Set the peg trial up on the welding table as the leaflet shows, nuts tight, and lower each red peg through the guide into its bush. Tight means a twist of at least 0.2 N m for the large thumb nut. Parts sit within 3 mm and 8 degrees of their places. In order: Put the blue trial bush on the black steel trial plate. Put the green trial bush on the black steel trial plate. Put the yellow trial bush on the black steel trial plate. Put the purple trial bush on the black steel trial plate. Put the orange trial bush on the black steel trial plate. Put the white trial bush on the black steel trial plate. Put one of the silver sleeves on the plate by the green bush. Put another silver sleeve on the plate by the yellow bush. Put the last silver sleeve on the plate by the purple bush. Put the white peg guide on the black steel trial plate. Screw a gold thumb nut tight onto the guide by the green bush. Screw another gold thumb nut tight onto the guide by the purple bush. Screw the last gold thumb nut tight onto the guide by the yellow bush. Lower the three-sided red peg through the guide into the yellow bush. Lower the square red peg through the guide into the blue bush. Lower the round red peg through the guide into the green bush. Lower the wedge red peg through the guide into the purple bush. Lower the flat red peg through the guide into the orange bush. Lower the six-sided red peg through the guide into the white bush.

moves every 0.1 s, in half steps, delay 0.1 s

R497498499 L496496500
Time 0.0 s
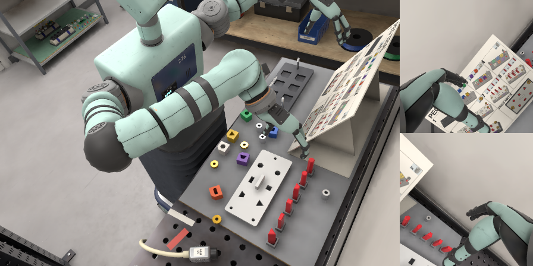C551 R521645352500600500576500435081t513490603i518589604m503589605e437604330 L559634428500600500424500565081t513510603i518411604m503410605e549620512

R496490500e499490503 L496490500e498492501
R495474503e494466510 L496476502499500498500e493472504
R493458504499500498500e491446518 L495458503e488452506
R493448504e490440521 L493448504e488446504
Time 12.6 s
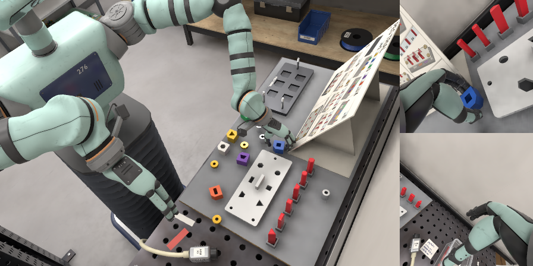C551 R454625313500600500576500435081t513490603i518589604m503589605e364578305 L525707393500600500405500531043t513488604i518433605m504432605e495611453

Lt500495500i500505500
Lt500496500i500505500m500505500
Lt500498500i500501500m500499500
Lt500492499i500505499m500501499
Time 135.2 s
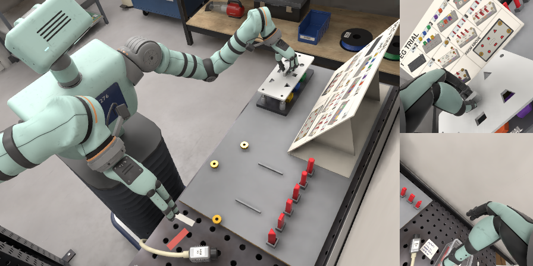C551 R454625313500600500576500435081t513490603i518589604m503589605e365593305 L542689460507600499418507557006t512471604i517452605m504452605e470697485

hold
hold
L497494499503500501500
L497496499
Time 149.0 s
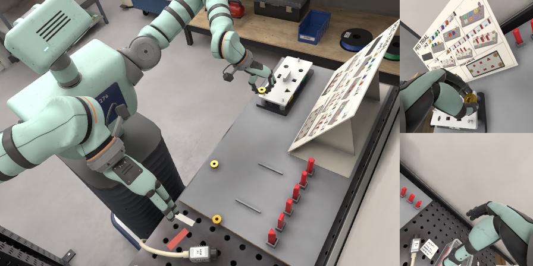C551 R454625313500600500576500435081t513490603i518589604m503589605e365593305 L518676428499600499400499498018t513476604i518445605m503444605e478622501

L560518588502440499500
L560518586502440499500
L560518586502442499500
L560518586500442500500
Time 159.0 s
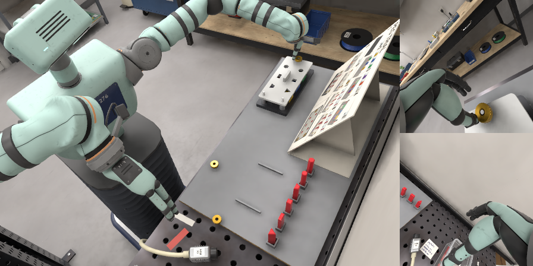C551 R454625313500600500576500435081t513490603i518589604m503589605e365593305 L558696491500600500473500404038t504488603i517438606m504438605e484634498

L514498493500480500500t510490501e524520472
L511498486499480498500t512494501
L507498478501478497500t512500501
L497496477500478500500t510506501
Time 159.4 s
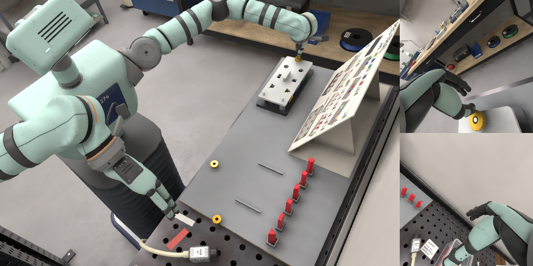C551 R454625313500600500576500435081t513490603i518589604m503589605e366593305 L560696490500600500489500401022t510473603i517438606m504438605e488638494

L488498477500478500500t508510502
L481498480500480500500t503512502
L477498485500480500500t499513502
L483496484500486500500t497512502
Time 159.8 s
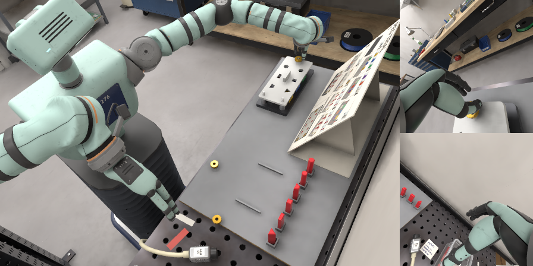C551 R454625313500600500576500435081t513490603i518589604m503589605e365593305 L559696486500600500505500400028t522478604i517438606m504438605e490640490

L493496477t493509501
L497496481t493503500
Lt494498500
Lt496496500
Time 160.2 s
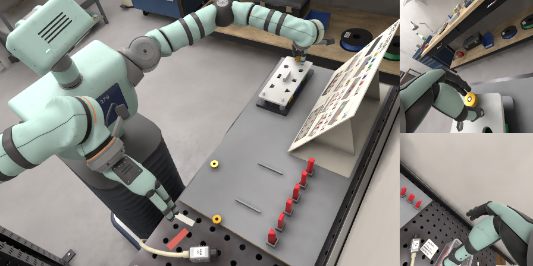C551 R454625313500600500576500435081t513490603i518589604m503589605e365593305 L558696482500600500510500400037t515488605i517438606m504438605e491641488

hold
hold
L495496507
L493496517
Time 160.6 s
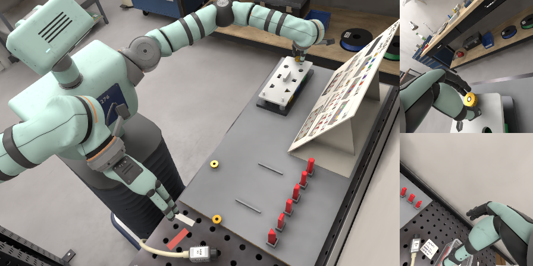C551 R454625313500600500576500435081t513490603i518589604m503589605e365593305 L558696483500600500510500400034t513484605i517438606m504438605e491641488

L487496518
L480496513
L480496513t500497499
L482496518t499494499
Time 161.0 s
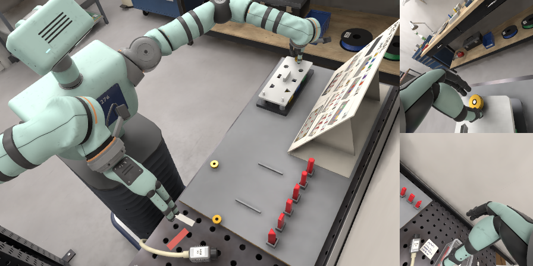C551 R454625313500600500576500435081t513490603i518589604m503589605e365593305 L555696486500600500509500400038t514488605i517438606m504438605e489639491

L489496523t499492499
L499496525t500490499
L507496523t503489499
L515496517t506488499
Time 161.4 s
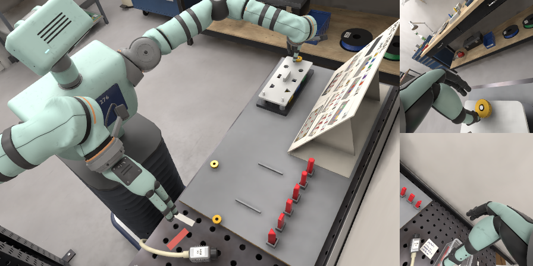C551 R454625313500600500576500435081t513490603i518589604m503589605e365593305 L554696490500600500509500400037t507488604i517438606m504438605e488637493

L520498508t508491499
L522496500t512492500
L521498489t513499501
L512498480t508503501
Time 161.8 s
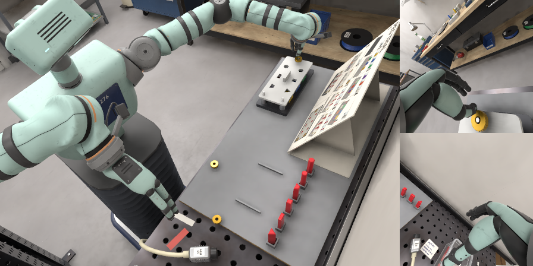C551 R454625313500600500576500435081t513490603i518589604m503589605e366593305 L558696491500600500509500400025t513475603i517438606m504438605e489640491

L502496477t504505501
L494494479t501506501
L485494483t498507501
L480496488t496507501
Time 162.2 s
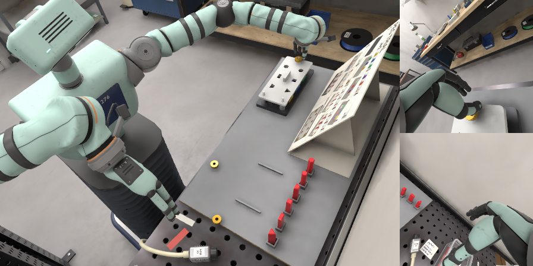C551 R454625313500600500576500435081t513490603i518589604m503589605e365593305 L559696487500600500510500400028t520479604i517438606m504438605e491641488

L477498494t495507501
L474496502t494504501
L477496512t493501501
L482496518t492497500
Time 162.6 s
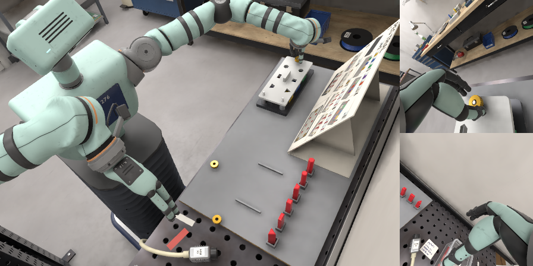C551 R454625313500600500576500435081t513490603i518589604m503589605e365593305 L555696486501600500510500400039t519489605i517438606m504438605e489639491

L489496523t491494499
L497498524t493490499
L507498523t497488499
L515496517t502487499
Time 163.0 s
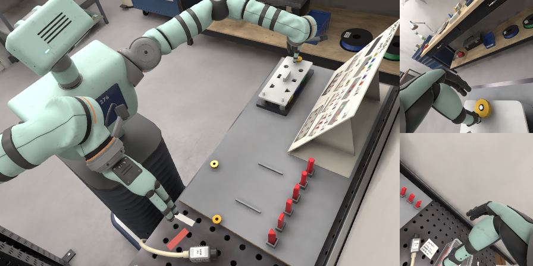C551 R454625313500600500576500435081t513490603i518589604m503589605e365593305 L554696490500600500509500400040t505491604i517438606m504438605e488637493

L518496509t507488499
L521498501t509491500
L520498490t511496501
L515498481t511502501
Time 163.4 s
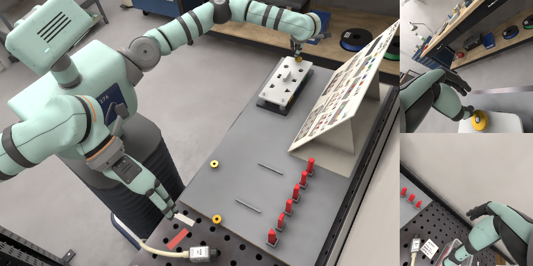C551 R454625313500600500576500435081t513490603i518589604m503589605e366593305 L558696491500600500509500400024t507474602i517438606m504438605e489640491

L504498478t509507502
L494498476t507510502
L486496478t503514503
L480496483t498515503
